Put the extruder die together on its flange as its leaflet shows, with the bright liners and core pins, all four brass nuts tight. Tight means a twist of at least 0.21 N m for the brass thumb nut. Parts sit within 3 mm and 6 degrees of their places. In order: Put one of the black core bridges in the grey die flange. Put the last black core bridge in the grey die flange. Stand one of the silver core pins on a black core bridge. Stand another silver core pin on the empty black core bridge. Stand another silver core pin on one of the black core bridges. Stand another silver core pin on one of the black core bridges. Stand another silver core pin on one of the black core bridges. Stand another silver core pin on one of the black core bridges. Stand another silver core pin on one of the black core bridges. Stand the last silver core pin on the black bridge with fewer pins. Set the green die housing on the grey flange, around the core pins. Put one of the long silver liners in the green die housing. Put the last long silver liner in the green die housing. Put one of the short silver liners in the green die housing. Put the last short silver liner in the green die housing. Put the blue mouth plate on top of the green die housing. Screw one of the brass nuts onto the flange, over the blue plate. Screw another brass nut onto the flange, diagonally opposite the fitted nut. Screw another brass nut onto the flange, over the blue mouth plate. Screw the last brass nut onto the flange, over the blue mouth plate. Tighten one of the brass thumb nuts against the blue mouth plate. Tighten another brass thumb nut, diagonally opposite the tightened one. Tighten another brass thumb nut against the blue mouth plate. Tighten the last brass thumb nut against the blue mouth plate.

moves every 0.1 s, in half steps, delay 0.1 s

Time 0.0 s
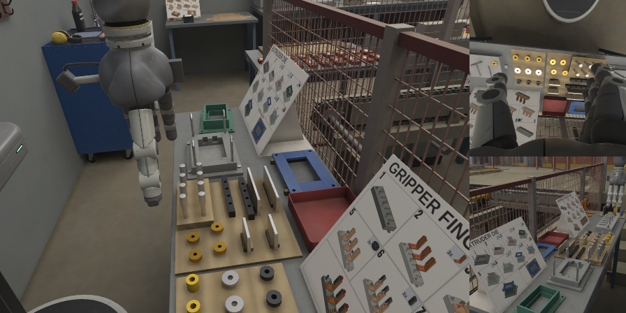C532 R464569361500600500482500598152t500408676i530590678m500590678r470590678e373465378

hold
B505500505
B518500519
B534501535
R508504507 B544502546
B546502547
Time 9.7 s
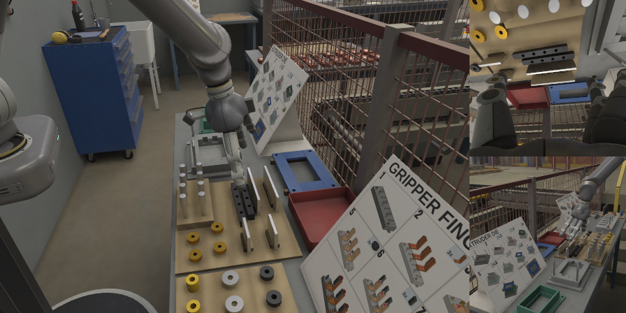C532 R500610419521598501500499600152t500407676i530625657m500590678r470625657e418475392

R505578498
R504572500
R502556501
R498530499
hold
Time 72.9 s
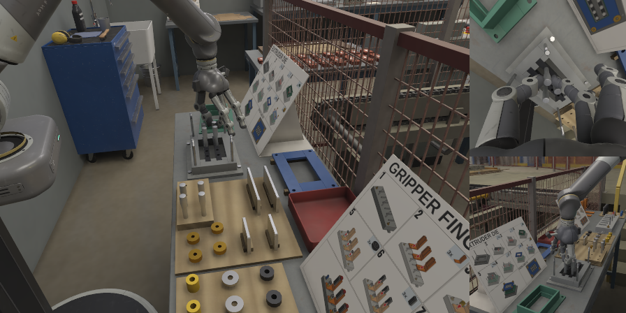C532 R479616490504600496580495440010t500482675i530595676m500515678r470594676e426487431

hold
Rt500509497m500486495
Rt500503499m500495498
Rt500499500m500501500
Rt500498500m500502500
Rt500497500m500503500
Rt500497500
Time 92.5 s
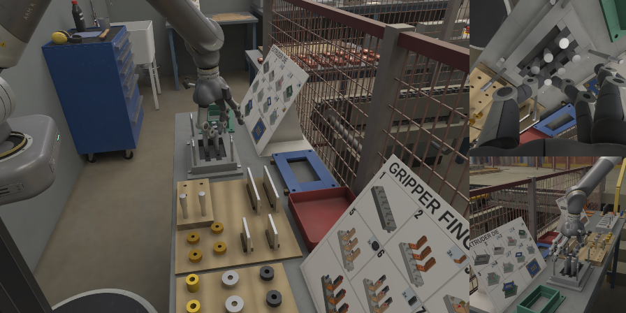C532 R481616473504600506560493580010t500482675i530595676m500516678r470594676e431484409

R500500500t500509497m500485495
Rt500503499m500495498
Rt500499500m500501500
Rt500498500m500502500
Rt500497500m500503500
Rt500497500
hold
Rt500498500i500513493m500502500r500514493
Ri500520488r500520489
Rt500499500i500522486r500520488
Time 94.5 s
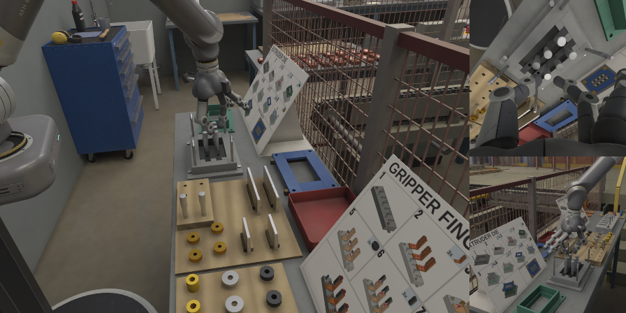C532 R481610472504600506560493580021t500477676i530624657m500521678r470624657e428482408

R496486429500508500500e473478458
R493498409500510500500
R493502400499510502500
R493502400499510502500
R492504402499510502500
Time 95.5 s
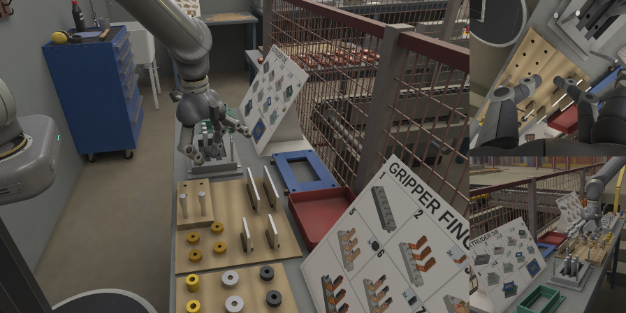C532 R477608423504600504573494568021t500477676i530624657m500521678r470625657e411471389

R494504403499510502500
R495506410497510501500
R496514434497506501500
R495520459499504502500
R499516481e508506486
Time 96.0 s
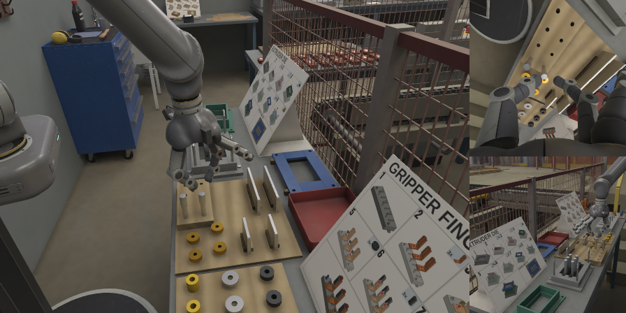C532 R476610401504600504578495562021t500477676i530624657m500521678r470625657e406470382

Re502502492
R500498500498500499500
hold
R500500500
hold
hold
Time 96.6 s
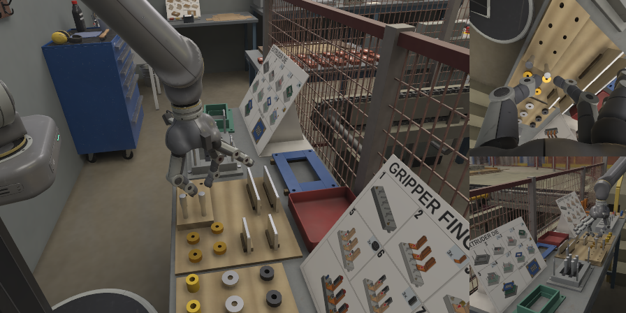C532 R476612399504600503579495562021t500477676i530624657m500521678r470625657e407471380

R499516502
R499532502
R502534501
R500524500
R497512501
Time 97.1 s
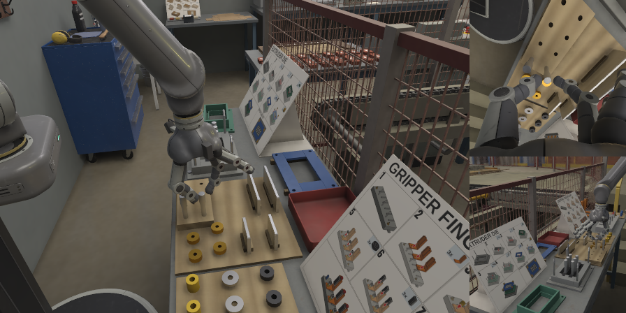C532 R476618399504600503579495562021t500477676i530624657m500521678r470625657e411473379

R497504501
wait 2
Rt500505500m500494500
hold
Rm500494500
Rt500505500m500498499
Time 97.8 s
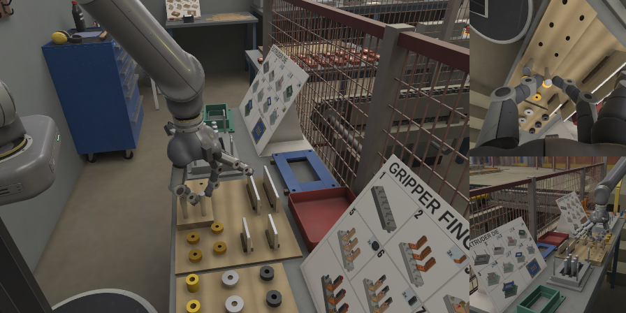C532 R475619399504600503579495562015t500479676i530624657m500518679r470625657e412474379

Rt500504499i500499501m500492497r500498502
Rt500508497i500494505m500485494r500493506
Rt500511495i500493506m500479491r500493506
Ri500492506r500492506
Rt500512495i500492506m500480491r500492506
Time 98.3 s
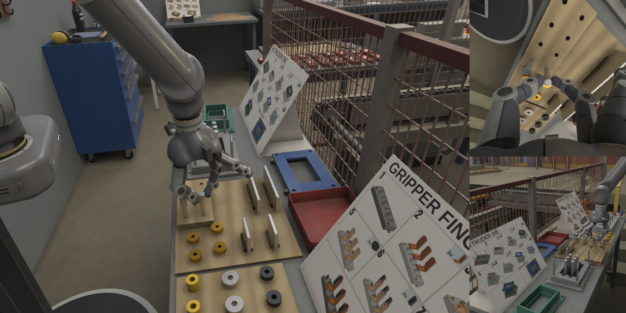C532 R475619399504600503579495562011t500482676i530620661m500516678r470620661e412474379

Ri500492506r500492506
Ri500492505r500492505
Ri500492505r500492505
Ri500492505r500492505
R500486500i500492505r500492505
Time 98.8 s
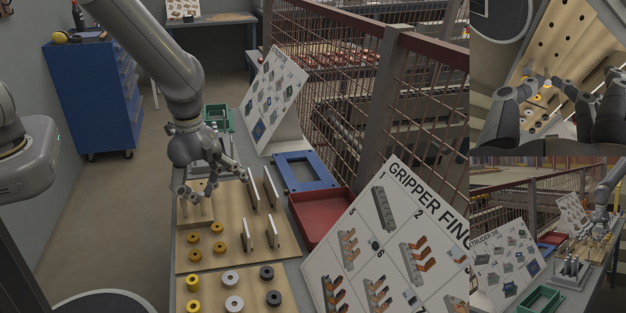C532 R475619399504600503579495562010t500482676i530608669m500515678r470607670e412474379

R500462500i500492504r500492504
R500448512500502500500i500493503r500495502
R499450531500504500500i500494502r500497501
R498466561500506500500r500497501
R499480589500510500500
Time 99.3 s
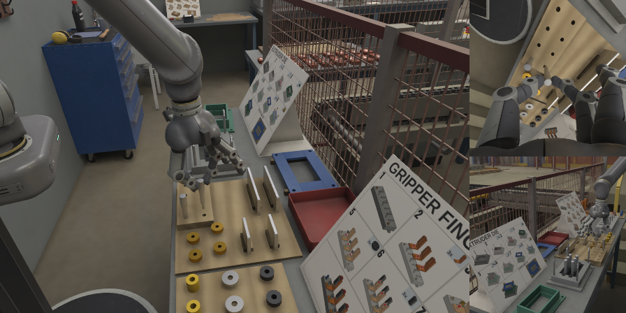C532 R475609402504600503579495560010t500482676i530596675m500515678r470597675e405470382

R497488605500512500500
R496490610500512500500
R497490608502512501500
R496490607502514501500e522508530
R497490608500512500500
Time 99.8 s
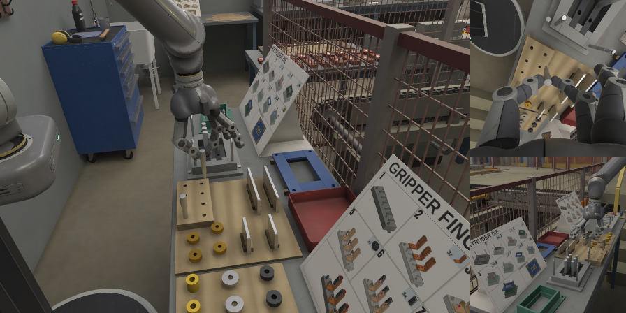C532 R475605430504600502586495551010t500482676i530594676m500515678r470595676e408469393

R497490608500512500500
R497494605503512499500
R496504594503512499500
R496518569501508498500
R498534540
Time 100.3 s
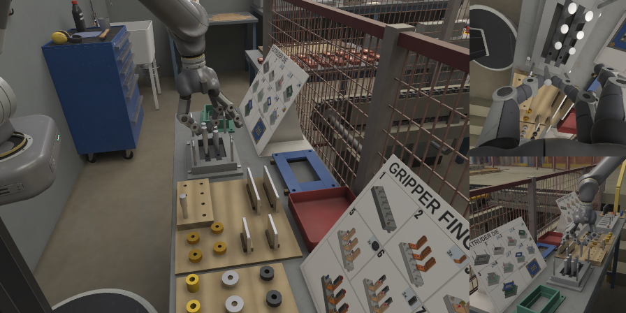C532 R474604458505600502591495540010t500482676i530594676m500515678r470595676e415473404

R500532516
R501514503502500501500
hold
hold
hold
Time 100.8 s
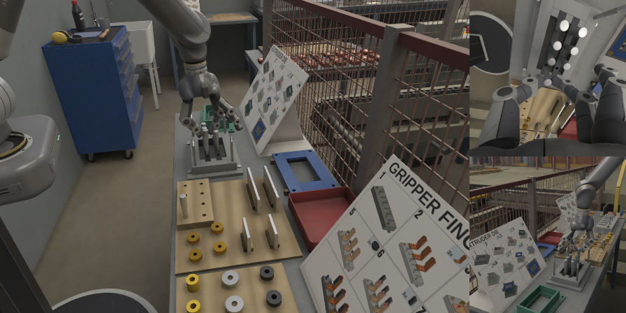C532 R474610464505600502592495539010t500482676i530594676m500515678r470595676e420476408

R500500500
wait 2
R499502502501500498500
R498504504503500499500
R498504504
R500506500
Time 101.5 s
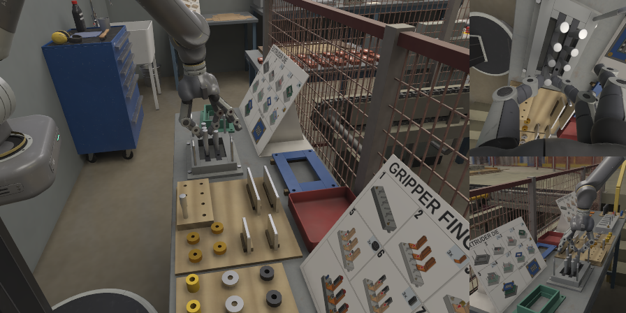C532 R474610465505600503592494539010t500482676i530594676m500515678r470595676e420476408

R499508497
R499508497
R500510500
R500514500
R500516500
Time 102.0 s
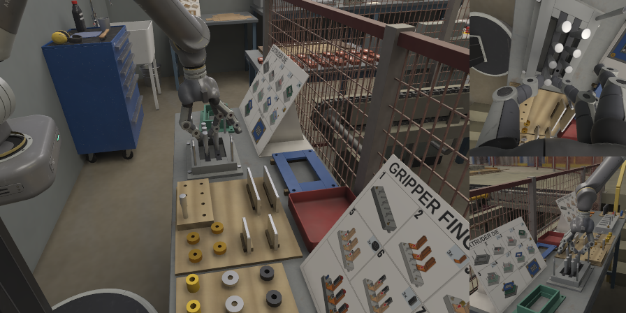C532 R474613464505600503592494539010t500482676i530594676m500515678r470595676e421477408

R500516500
hold
R500502500
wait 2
R500500500t500506498m500490497
Rt500499500m500499500
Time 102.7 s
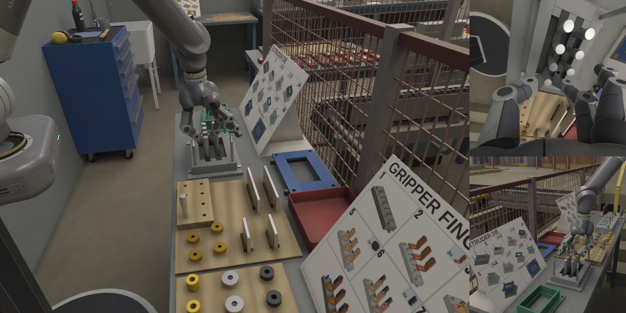C532 R474616464505600503592494539010t500482676i530594676m500515678r470595676e423478409

Rt500498500m500501500
Rt500497500m500502500
Rt500497500m500503500
Rt500497500i500502499m500504500r500502499
Rt500498500i500509496r500508496
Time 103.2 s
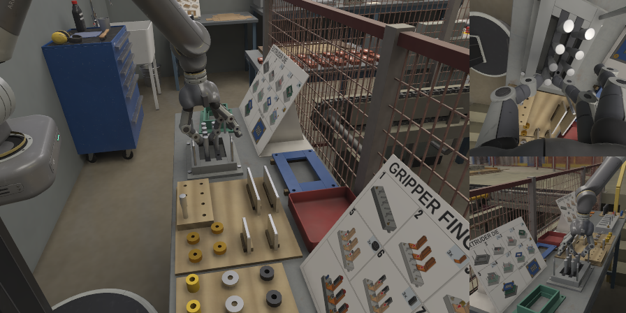C532 R474616464505600503592494539017t500478676i530595676m500519679r470595676e423478409

Ri500519490m500502499r500516491
Ri500517490r500517490
Ri500515490r500516490
Ri500512491r500512491
Rr500510492
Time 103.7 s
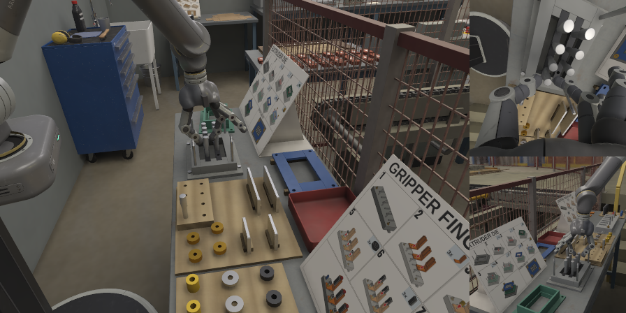C532 R474616464505600503592494539021t500477676i530616664m500521678r470616664e423478409

Ri500506495
Ri500504497
hold
R500486500r500501499
R500460500
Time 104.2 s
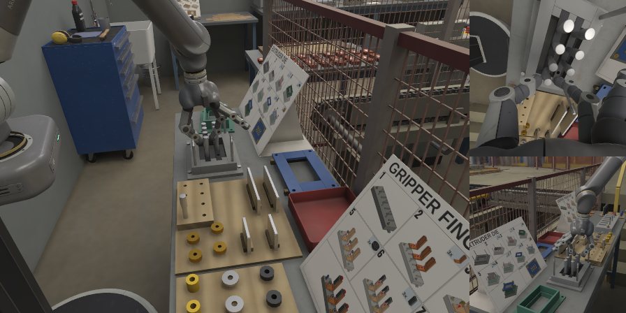C532 R474615464505600503592494539021t500477676i530625657m500521678r470624658e423478409

R498442487
R495440463
R492454436e453472460
R489476412
R487496399499500502500
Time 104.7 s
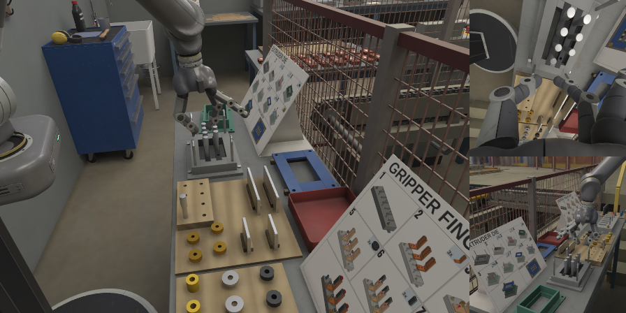C532 R472602454506600504592493539021t500477676i530625657m500521678r470625657e412471403

R486508396
R486514396
R486514396
R486514396497500501500
R486514396
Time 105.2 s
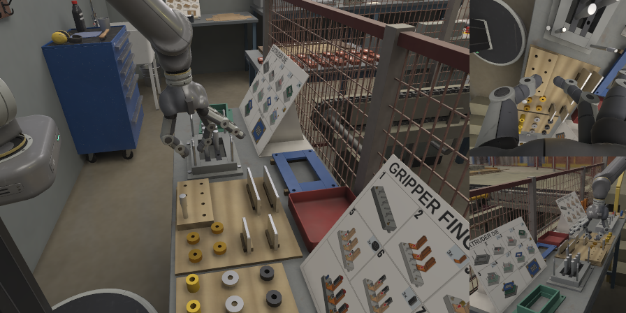C532 R468605426505600504592494539021t500477676i530625657m500521678r470625657e402467394

R486516396
R485514398
R487518415
R493524442
R497522469
